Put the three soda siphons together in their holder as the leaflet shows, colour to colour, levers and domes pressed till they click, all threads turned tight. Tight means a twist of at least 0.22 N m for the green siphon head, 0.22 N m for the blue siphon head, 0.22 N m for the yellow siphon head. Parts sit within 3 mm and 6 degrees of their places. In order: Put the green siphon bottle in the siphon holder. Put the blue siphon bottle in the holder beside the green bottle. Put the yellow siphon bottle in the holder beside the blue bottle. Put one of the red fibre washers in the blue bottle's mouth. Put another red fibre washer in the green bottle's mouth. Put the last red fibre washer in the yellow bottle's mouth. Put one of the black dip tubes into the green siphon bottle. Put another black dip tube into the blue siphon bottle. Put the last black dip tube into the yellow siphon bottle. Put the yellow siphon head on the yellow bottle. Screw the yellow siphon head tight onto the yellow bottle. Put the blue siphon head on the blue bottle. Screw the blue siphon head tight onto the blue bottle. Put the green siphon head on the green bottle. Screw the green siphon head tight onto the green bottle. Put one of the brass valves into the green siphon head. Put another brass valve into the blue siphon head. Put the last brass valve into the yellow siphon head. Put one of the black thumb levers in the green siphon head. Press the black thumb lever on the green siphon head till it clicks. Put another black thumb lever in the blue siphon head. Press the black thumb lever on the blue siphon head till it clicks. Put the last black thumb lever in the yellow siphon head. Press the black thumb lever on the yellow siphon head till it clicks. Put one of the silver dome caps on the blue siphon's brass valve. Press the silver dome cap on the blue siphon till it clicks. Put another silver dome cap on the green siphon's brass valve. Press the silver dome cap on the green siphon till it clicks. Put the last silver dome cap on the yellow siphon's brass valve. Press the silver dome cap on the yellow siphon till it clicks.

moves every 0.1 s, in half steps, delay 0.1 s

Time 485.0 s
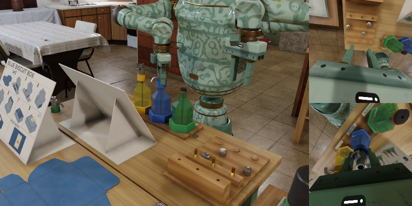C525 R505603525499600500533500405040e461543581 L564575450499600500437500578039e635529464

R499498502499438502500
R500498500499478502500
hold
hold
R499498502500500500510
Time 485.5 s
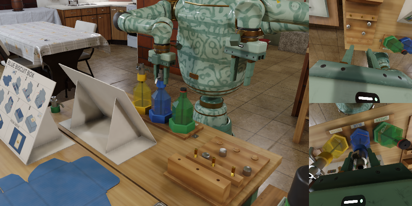C525 R505603525499600500573500431040e461547581 L564575450500600500437500578039e635529464

R500498503500500500504
R502498501
hold
R500500500500500500531
R499500502
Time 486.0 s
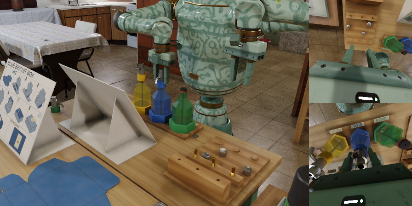C525 R505603525499600500573500431044e461547581 L564575450500600500437500578039e635529464

R498500503
R498498503
R498498503
hold
R500500503
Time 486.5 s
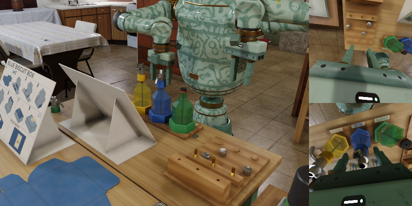C525 R504603525499600500573500431075e461547582 L564575450500600500437500578039e635529464

hold
hold
hold
R500500500500500500470
hold
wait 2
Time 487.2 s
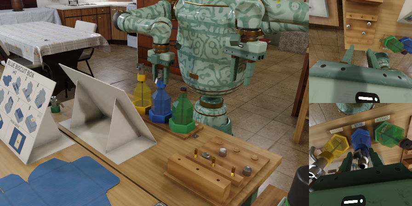C525 R504603525499600500573500431045e460547582 L564575450500600500437500578039e635529464

R500498503500500500529
hold
hold
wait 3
R501500498
R502500497500500500481
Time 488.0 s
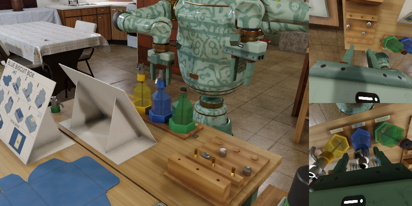C525 R504603525499600500573500431074e460547582 L564575450500600500437500578039e635529464

R505500496
R504498498
hold
hold
R500500500500500500492
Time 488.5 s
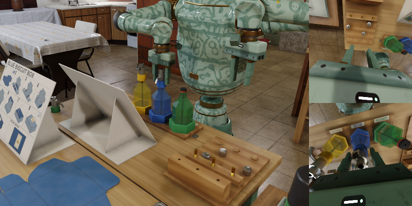C525 R505603525499600500573500431055e461547581 L564575450500600500437500578039e635529464

hold
hold
hold
R502498501500500500497
hold
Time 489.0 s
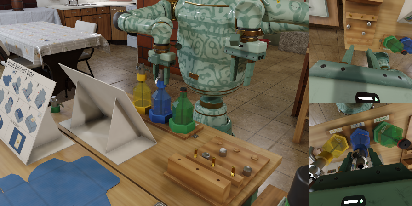C525 R505603524499600500573500431044e461547581 L564575450500600500437500578039e635529464

R502500501500500500497
hold
R500500500500500500497
hold
hold
R499498502500500500496
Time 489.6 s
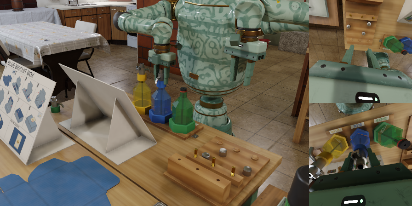C525 R505603524499600500573501431041e461547581 L564575450500600500437500578039e635529464

R499498502500500500509
hold
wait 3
R500498500500504500490
R500498500500508500500
R502498501500510500500
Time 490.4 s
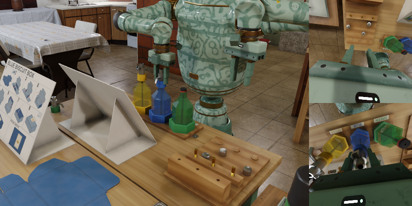C525 R505603524500600500571500430041e461547581 L564575450500600500437500578039e635529464

R502498501500518500500
R502498501500546500500
R500500503500576500500
R502500501500592500500e498476499
R502500501498594499500
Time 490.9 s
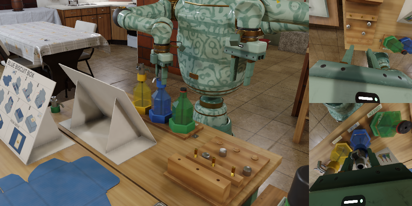C525 R505603525499600500535500406040e461543581 L564575450500600500437500578039e635529464

R502500501498594499500
R502500501498594499500
R502500501498594499500
R500500500498596499500
R501500498500594500500
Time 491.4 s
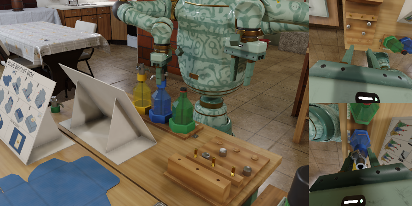C525 R505603525499600500450500413040e461535580 L564575450500600500437500578039e635529464

R501500498500594500500
R500500500500594500500
R500500500500588500500
R500500500499556502500
R500500500499524502500
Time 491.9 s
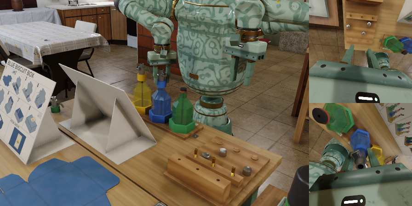C525 R505603525499600500402500478040e464526579 L564575450500600500437500578039e635529464

R500500500500508500500
R498500499500504500500
hold
hold
R500500500499538502500
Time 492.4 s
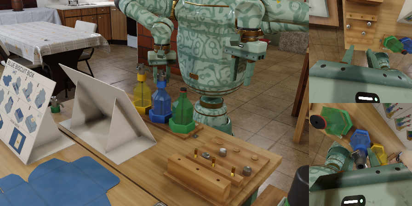C525 R505603525500600500401500485040e464525579 L564575450499600500437500578039e635529464

R500502500499578502500
R500502500500598500500
R500502500498602499500
R500502500498596499500
R500500500500482500490
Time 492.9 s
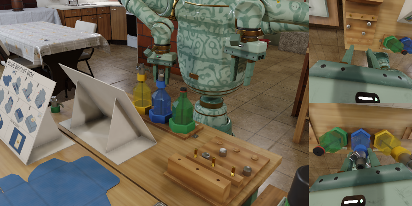C525 R505603524499600500416500555042e467518578 L564575450500600500437500578039e635529464

R500498500500444500490
R500498500500476500490
hold
hold
R500498500500500500510
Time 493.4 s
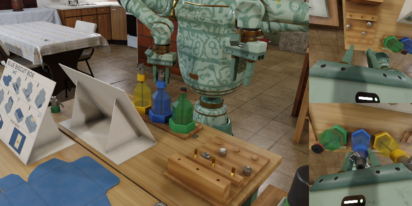C525 R505603524500600500409500541041e466519578 L564575450499600500437500578039e635529464

R500498500500500500507
R502498501500494500500
R500500503500472500500
R499500502500454500500
R499500502500466500500
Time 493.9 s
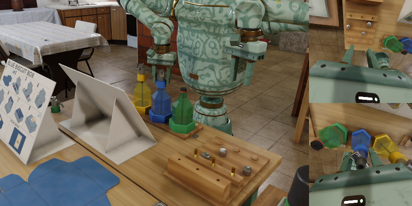C525 R505603524500600500404500528048e466520578 L564575450499600500437500578039e635529464

R500498500500488500500
hold
R502500501500500500460
R502500501500500500460
R500500500500500500460
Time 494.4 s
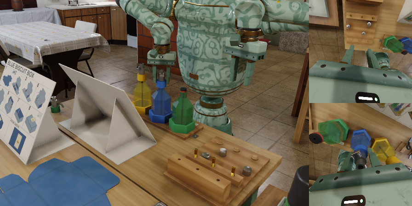C525 R505603524500600500402500518040e465522578 L564575450499600500437500578039e635529464

R500500500500500500490
R500500500500500500490
R500500500500500500490
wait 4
R500500500499496502500
R500500500499492502500
R500500500500488500500
R499500502500484500500
R499500502500482500500
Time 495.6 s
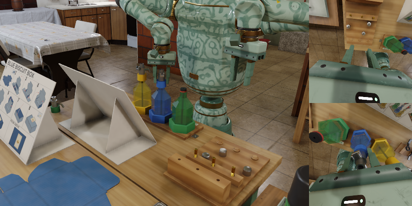C525 R505603524500600500401500514040e465522578 L564575450499600500437500578039e635529464

R500500500500482500500
R500500500500482500500
R500500500500482500500
R500500500500480500500
R500500500499474502500
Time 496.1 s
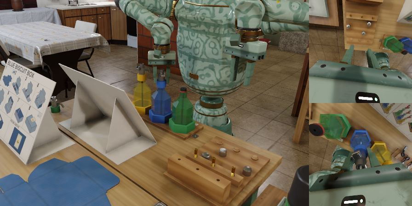C525 R505603524500600500400500498040e464524579 L564575450499600500437500578039e635529464

R500498500499448502500
R499498502499420502500
R500498500500406500500
R500498500500406500500
R500498500499406502500
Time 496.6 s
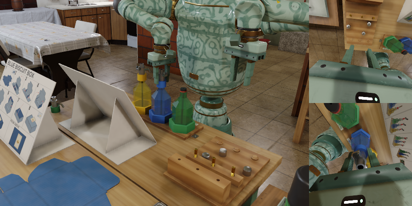C525 R505603524500600500420500439040e463529579 L564575450499600500437500578039e635529464

R500498500499406502500
R500498500499406502500
R500498500499406502500
R500498500499404502500
R500498500500410500500
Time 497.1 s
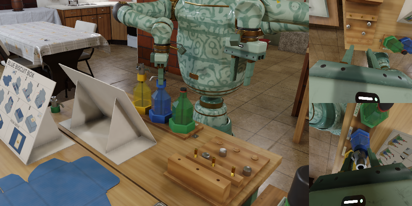C525 R505603525499600500496500400040e461538580 L564575450499600500437500578039e635529464

R500498500500444500500
hold
hold
hold
R500498500500500500510
R500498500500500500504
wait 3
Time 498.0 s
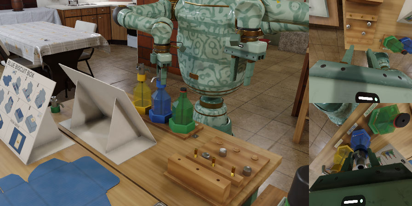C525 R505603524499600501530501405040e461541581 L564575450500600500437500578039e635529464

hold
hold
hold
R500500500500500500531
hold
R501500498
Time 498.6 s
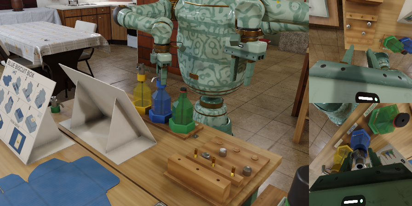C525 R505603524499600501530501405045e461541581 L564575450500600500437500578039e635529464

R502500497
hold
hold
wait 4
R500498503
R499498504500500500481
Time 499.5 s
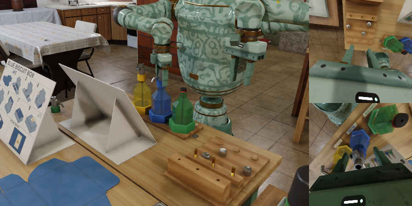C525 R505603524499600501530501405075e461542580 L564575450500600500437500578039e635529464

R499498504
R499500504
R499500504
hold
hold
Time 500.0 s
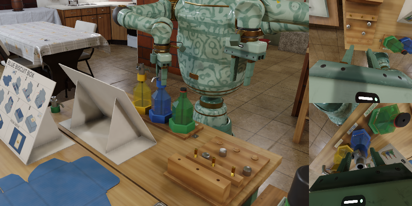C525 R505603525499600501530501405056e461541581 L564575450500600500437500578039e635529464

R500498500500500500492
hold
hold
R502500501
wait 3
R500498500500500500497
R500498500500500500496
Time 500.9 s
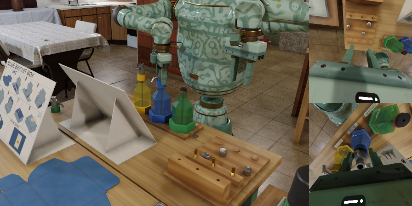C525 R505603525500600501530501405048e461541581 L564575450500600500437500578039e635529464

hold
R502500501497500500497
hold
R500500500500500500497
hold
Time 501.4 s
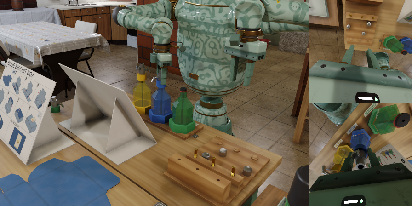C525 R505603525499600500530500405041e461542581 L564575450500600500437500578039e635529464

hold
R499500502500500500496
R499500502500500500509
hold
hold
R500498500
